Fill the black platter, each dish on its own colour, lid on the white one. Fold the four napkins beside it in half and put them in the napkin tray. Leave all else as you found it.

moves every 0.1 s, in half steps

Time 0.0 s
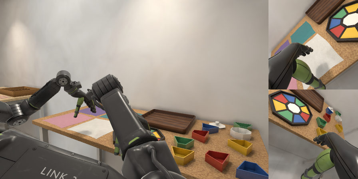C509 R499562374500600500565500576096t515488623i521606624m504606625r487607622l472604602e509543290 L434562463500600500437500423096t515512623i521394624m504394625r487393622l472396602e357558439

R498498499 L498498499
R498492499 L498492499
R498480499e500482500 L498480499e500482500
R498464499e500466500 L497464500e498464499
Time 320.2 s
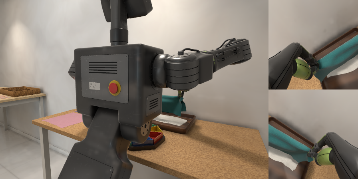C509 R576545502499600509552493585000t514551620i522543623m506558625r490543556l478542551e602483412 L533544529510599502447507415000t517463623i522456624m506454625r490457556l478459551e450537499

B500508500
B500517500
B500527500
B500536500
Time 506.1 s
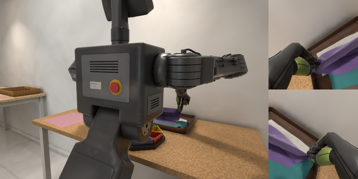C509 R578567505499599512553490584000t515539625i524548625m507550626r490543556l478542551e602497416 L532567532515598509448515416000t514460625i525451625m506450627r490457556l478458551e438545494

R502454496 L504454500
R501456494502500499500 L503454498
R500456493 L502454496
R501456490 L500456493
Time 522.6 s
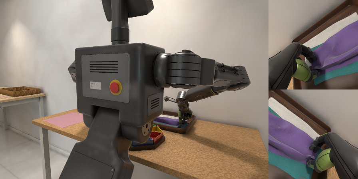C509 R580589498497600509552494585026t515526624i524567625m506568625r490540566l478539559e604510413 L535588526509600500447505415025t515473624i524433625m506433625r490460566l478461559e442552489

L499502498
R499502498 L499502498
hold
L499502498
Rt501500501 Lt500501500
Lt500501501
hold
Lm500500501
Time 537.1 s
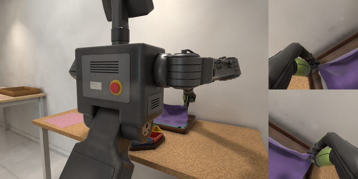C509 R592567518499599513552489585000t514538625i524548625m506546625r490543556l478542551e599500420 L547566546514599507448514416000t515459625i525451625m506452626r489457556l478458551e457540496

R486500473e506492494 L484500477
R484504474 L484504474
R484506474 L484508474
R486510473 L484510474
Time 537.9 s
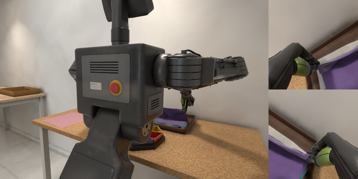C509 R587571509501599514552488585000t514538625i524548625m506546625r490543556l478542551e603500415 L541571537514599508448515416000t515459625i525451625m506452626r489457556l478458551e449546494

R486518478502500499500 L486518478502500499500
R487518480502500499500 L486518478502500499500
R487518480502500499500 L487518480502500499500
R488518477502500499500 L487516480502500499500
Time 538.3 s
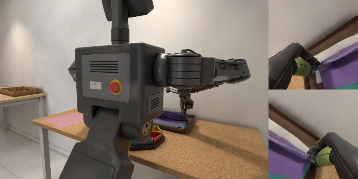C509 R584575505501599515552487584000t514538625i524548625m506546625r490543556l478542551e604503413 L539574533515598509448516416000t515459625i525451625m506452626r489457556l478458551e445548492

R488518477 L486518478503502498500
R487516480502500499500 L486518478
R487518480 L487518480502500499500
R487520480 L487518480
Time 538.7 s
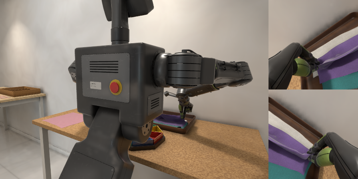C509 R581580500502599516552485584000t514538625i524548625m506546625r490543556l478542551e605506412 L536579528516598511448518417000t515459625i525451625m506452626r489457556l478458551e440552489

R489516483502500499500 L488516481502500499500
R491512485 L491514485502500499500
R492510486 L493508488
R494508490 L494506490502500499500
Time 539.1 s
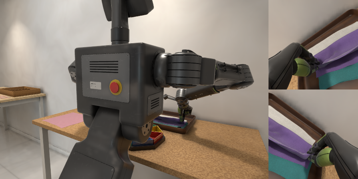C509 R580583497503599516552485584000t514538625i524548625m506546625r490543556l478542551e605508411 L534582526517598512448519417000t515459625i525451625m506452626r489457556l478458551e438554487

L496504493
hold
R499498498
hold
R499496498 L500496500
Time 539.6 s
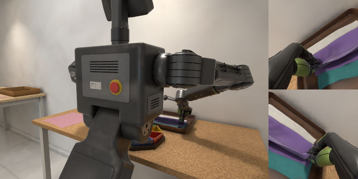C509 R579584497503599516552485584000t514538625i524548625m506546625r490543556l478542551e605509411 L534583525517598513448520417000t515459625i525451625m506452626r489457556l478458551e437554487

R501490502 L501490502
R504484507 L506484506
R506480510 L509478511
R508476514501500502500 L508474514
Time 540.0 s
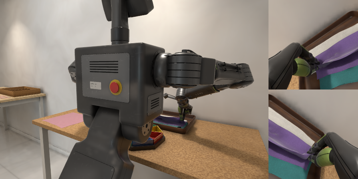C509 R580581498503599516552485584000t514538625i524548625m506546625r490543556l478542551e605507411 L535581526517598513448520417000t515459625i525451625m506452626r489457556l478458551e439553488

R509472515 L509472515498500501500
R511468517498500501500 L511470517
R509468518 L512468519
R512470519 L512470519
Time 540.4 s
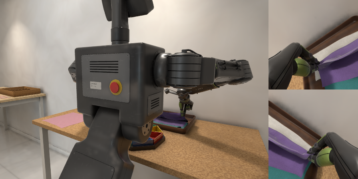C509 R582576502501599516552486584000t514538625i524548625m506546625r490543556l478542551e605504412 L537575530517598512448519417000t515459625i525451625m506452626r489457556l478458551e442550490

R513472520 L513474520498498501500
R514474522 L515474524
R515478524 L515476524498500501500e524478516
R516480526 L517480524e524478516
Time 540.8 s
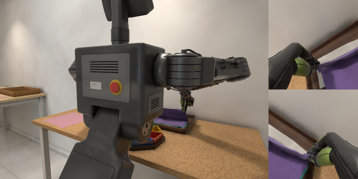C509 R586570508501599516552486584000t514538625i524548625m506546625r490543556l478542551e604501414 L541569536516598511448517416000t515459625i525451625m506452626r489457556l478458551e447546493

R516488526 L517486527498500501500
R517494527498500501500 L518494529
R517502527 L518500529
R517506527498500501500 L517504527498500501500
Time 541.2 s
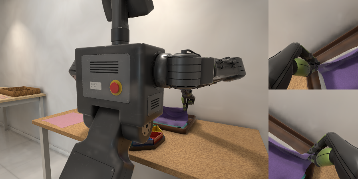C509 R590570514501599515552487584000t514538625i524548625m506546625r490543556l478542551e602501417 L545569542515598509448516416000t515459625i525451625m506452626r489457556l478458551e452543495

R517510527 L517508527
R516512526499500503500 L516512526
R514514522 L514514522498500501500
R511512517 L511514517
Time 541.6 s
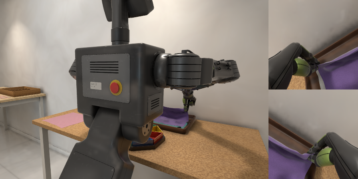C509 R593573520499599514552489584000t514538625i524548625m506546625r490543556l478542551e598503421 L548572548514599507448514416000t515459625i525451625m506452626r489457556l478458551e458542495

R507510512500500500500 L508510514
R505508509 L505508509
hold
hold
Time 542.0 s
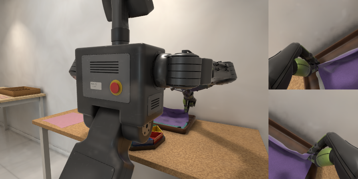C509 R594575522499599514552489584000t514538625i524548625m506546625r490543556l478542551e597505423 L549574550514599508448514416000t515459625i525451625m506452626r489457556l478458551e460541495

hold
L499498498
hold
R497498495 L497498495
R494498490 L494498490
R491498482 L489498483
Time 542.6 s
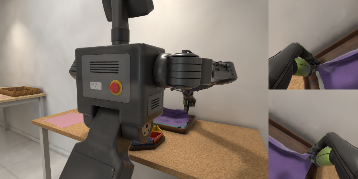C509 R594575521499599514552489584000t514538625i524548625m506546625r490543556l478542551e597505422 L549574549514599508448514416000t515459625i525451625m506452626r489457556l478458551e459542495

R488500477499502498500 L486498478
R486500473 L484500474
R483500473 L483502473
R485504472 L481504474502500499500
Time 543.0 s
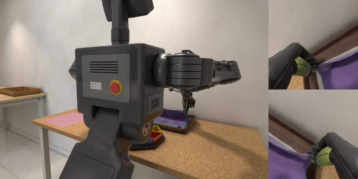C509 R591575517500599513553489584000t514538625i524548625m506546625r490543556l478542551e600504420 L546574545514599508448514416000t515459625i525451625m506452626r489457556l478458551e455544494

R484506474 L483506473
R484508474502500499500 L483508473502500499500
R484510474 L484510474
R484514474 L485512476502500499500
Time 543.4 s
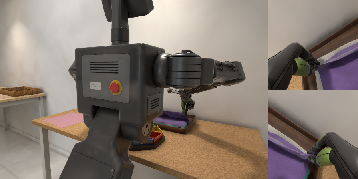C509 R588577511501599514553488584000t514538625i524548625m506546625r490543556l478542551e602505417 L543577539515598509448516416000t515459625i525451625m506452626r489457556l478458551e450548492

R485514476502500499500 L485514476503500498500e478510495
R485514476 L485514476
R485514476 L484514474502502499500
R485514476502500499500 L485514476
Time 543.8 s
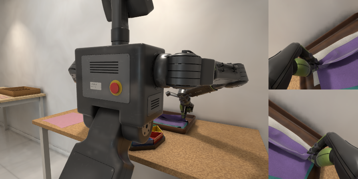C509 R585581506501599515553487584000t514538625i524548625m506546625r490543556l478542551e603507414 L540580534516598511448518417000t515459625i525451625m506452626r489457556l478458551e445550491

R487514475 L485514476502500499500
R488514477 L486512478
R488512481502500499500 L487512480
R490510487e500500500 L491510485502500499500
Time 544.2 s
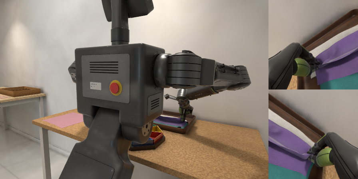C509 R582584502502599516553485584000t514538625i524548625m506546625r490543556l478542551e604510412 L537583530517598512448519417000t515459625i525451625m506452626r489457556l478458551e441553488

R493508488e500498500 L493508488
R496502493e500500500
Re498506501 L498500497
hold
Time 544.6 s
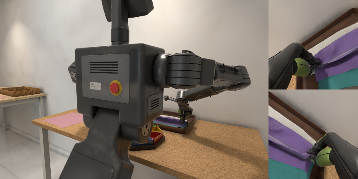C509 R581586500502599516553485584000t514538625i524548625m506546625r490543556l478542551e604510412 L536584528517598513448520417000t515459625i525451625m506452626r489457556l478458551e440554487

L499498498
hold
hold
R498498497
R497498495 L500498496
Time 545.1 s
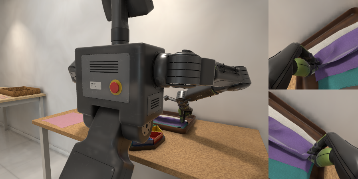C509 R581586500502599516553485584000t514538625i524548625m506546625r490543556l478542551e604510412 L536585528517598513448520417000t515459625i525451625m506452626r489457556l478458551e440554487

R495500491 L499500494
R494502490 L496500493
R494502487 L496500493
R494500487502498499500 L496502493498500501500
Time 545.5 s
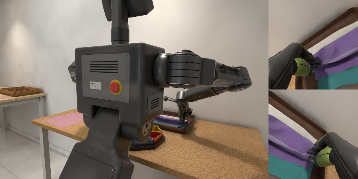C509 R580586498502599516553485584000t514538625i524548625m506546625r490543556l478542551e605511411 L536585527517598513448520417000t515459625i525451625m506452626r489457556l478458551e439554487

R493500488 L496502493
R493502488 L496500493
R494502490 L497500495
R496500493 L497500495
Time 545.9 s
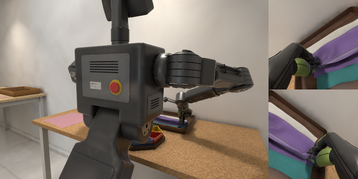C509 R579587496502599517552484584000t514538625i524548625m506546625r490543556l478542551e605511410 L535586526517598512448519417000t515459625i525451625m506452626r489457556l478458551e439554487

R497498495
hold
R499498498
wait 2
R498498497t505535483i494486493m498487491r500500501l500500501 L498496497t504467483i494515493m498515490r500500501l501501501
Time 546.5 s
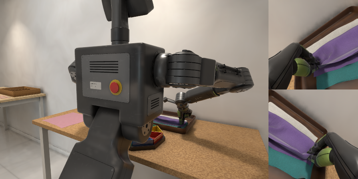C509 R579587496502599517552484584000t514538625i524548625m506546625r490543556l478542551e605511410 L535586526517598512448519417000t515460625i525451625m506452626r489457556l478458551e438554487

R496496493t503522491i498496498m499495495r500498504l501498503 L496496493t502480492i497505498m499507494r500501502l500500502
R494496490t501499498i499509500m500512500r500498507l501499505 L495496491t501503499i499491500m500490499r501502506l501503505
R494496490t500495499i500511501m500513500r500498508l500498504 L494496490t501508500i501490501m500489500r500502508l501502504
R495496491t500491500i499514500m501515501 L494496490t500513501i500487500m501487500r500501507l500501503
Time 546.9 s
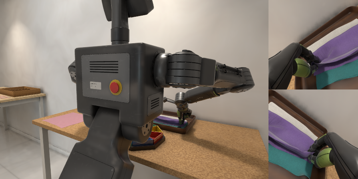C509 R578587494502599517552484584002t515538623i524555625m506556625r490541563l479540556e606511410 L534585525517598512448519417002t515461624i524444626m506444625r490460562l479461556e438555486

R495496491t500493501i499508500m500508501r500499503l500500502 L494498490t500509501i500493499m501493500l500500502
R496496490t500492501i499508500m500508501l500500502 L495498491t500509500i500493499m500492500r500500502
R495496489m500505500r500500501 L495496491t500505500l501500502
Rm500503500l500500501 L496496493m500497500
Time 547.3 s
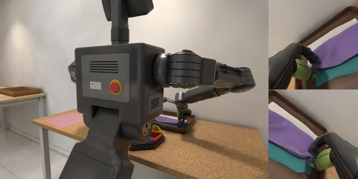C509 R577586493502599517552484584023t515528625i523566626m506567626r490540566l478540558e606511409 L533585523517598512448519417024t515473624i524434625m506433625r490460566l478461558e436555486

Rl501500501
Ll500500501
L499498498
Rl500499501
hold
R498498497
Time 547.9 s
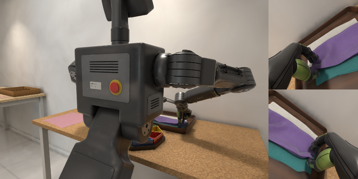C509 R577586493502599517552484584026t515527625i524567626m506567626r490540566l479539560e606511409 L533585523517598512448519417026t515474625i524433625m506433625r490460566l478460559e436555486

hold
R499498498
Rt500496500i500504500m500504500 L499496498t500504500i500496500m500495500
R498490497t500491500i500509500m500508500 L498488497t500508500i500491500m500491500
R496480493 L496478493
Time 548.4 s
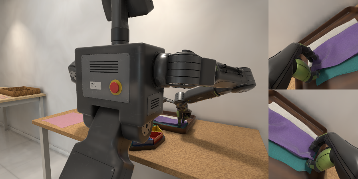C509 R576586492502599517552485584034t514523625i524571626m506571626r490540566l479539560e606511409 L532584523517598512448519417034t515477625i524429625m506428625r490460566l478460559e436555486

R494468490 L493468488m500496500
R492462486 L492462486498500501500i500499500
R493456485 L489458486498500504500
R492454484497500499500 L487456482498500504500
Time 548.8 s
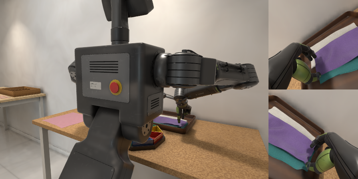C509 R575578490502599517552484584043t514518625i524576626m506575626r490540566l479539560e608507407 L531577520516598511448518416043t515482625i524424625m506424625r490460566l478460559e436553487

R491456482 L485456479498500504500
R489458479498500501500 L484458477496500505500e500484514
R487462471497502502500 L480464472e496486512
R485468465496502500500e505472490 L476470465497500502500e496492505
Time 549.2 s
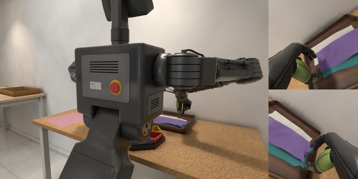C509 R573570485502599515553486584043t514518625i524576626m506575626r490540566l479539560e609502404 L527569515513599509448515416043t515482625i524424625m506424625r490460566l478460559e435550490

R482472464496500500500 L473474465498500504500e490494504
R482472464496500500500 L473476465498500504500
R483474466496500500500 L476478468498500504500
R487478471496500500500 L478480471497500502500
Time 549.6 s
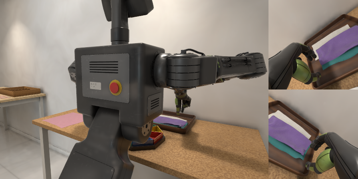C509 R569564478501599512553489584043t514518625i524576626m506575626r490540566l479539560e610497402 L522564508511599508447512416043t515482625i524424625m506424625r490460566l478460559e433549490

R488482477 L484484477497500502500
R491486482498500501500 L488488484
L494492490
R498496497
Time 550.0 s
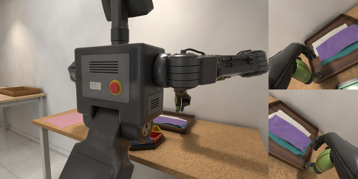C509 R568562474501599511553490584043t514518625i524576626m506575626r490540566l479539560e611495401 L519562505510599506447511416043t515482625i524424625m506424625r490460566l478460559e432549490

L499498498
hold
hold
R499502503
R503510508
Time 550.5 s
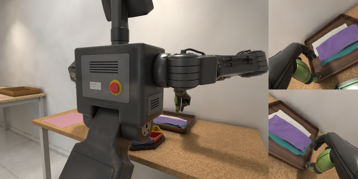C509 R568562475501599511553491584043t514518625i524576626m506575626r490540566l479539560e610496401 L519562504510599506447510416043t515482625i524424625m506424625r490460566l478460559e432549490

R507518515
R507522519502500499500
R507526519503498498500
R506528522504498500500
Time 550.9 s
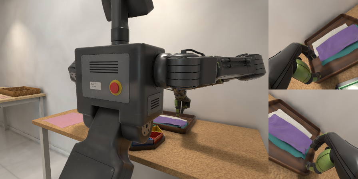C509 R569567479501599512552489585043t514518625i524576626m506575626r490540566l479539560e610499403 L519562504510599506447510416043t515482625i524424625m506424625r490460566l478460559e432549490

R509528523
R509526523504500500500
R508526524
R508528524
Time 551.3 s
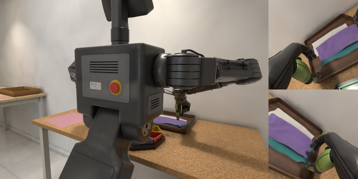C509 R571574485501599514552487585043t514518625i524576626m506575626r490540566l479539560e609503405 L519562504510599506447510416043t515482625i524424625m506424625r490460566l478460559e432549490

R509528523503500498500
R509528523
R508528521504500500500
R507530519
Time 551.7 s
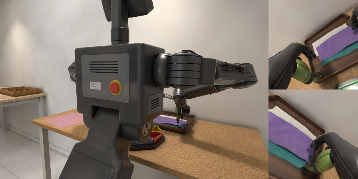C509 R574581490502599516552485584043t514518625i524576626m506575626r490540566l479539560e607507408 L519562504510599506447510416043t515482625i524424625m506424625r490460566l478460559e432549490

R507530512
R504526507
R504522502
R503516501
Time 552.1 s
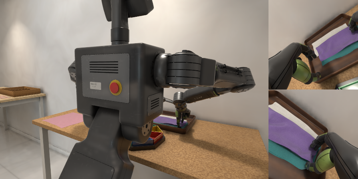C509 R575586492502599516552485584043t514518625i524576626m506575626r490540566l479539560e606511409 L519562504510599506447510416043t515482625i524424625m506424625r490460566l478460559e432549490

hold
R499500498
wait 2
R503498501
R507498503
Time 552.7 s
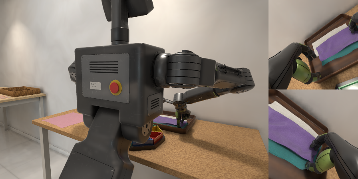C509 R575587492502599516552485584043t514518625i524576626m506575626r490540566l479539560e606512409 L519562504510599506447510416043t515482625i524424625m506424625r490460566l478460559e432549490

R509498504
R510498505
R512498504
R513498506
